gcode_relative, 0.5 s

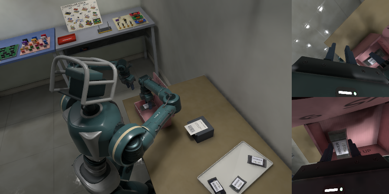R 440 101 81, 0 0 -100, -37 -93 0, 47. L 453 282 135, 16 2 -99, 11 -99 -1, 30. Base. Camera -228 -723 1113, 46 58 -67, 70 -70 -12

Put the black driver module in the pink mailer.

T1 G91 G1 X0.8 Y1.5 Z-54.9 A-0.1 B0.2 C-0.2 S57.3
